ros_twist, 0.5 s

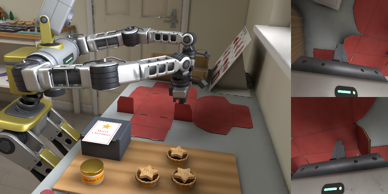R 590 -97 16, 13 12 -98, -17 -98 -14, 0. L 633 147 42, 9 -14 -99, -16 -98 12, 0. Base. Camera 508 -1035 480, -6 91 -40, 100 8 2

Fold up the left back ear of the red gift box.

right_twist: {linear: {x: 0.000, y: 0.000, z: 0.000}, angular: {x: 0.00, y: 0.00, z: 0.00}}
right_gripper: {position: 0.000}
left_twist: {linear: {x: -0.022, y: -0.121, z: 0.039}, angular: {x: -0.50, y: 0.09, z: -0.01}}
left_gripper: {position: 0.000}
cmd_vel: {linear: {x: 0.000, y: 0.000}, angular: {z: 0.000}}
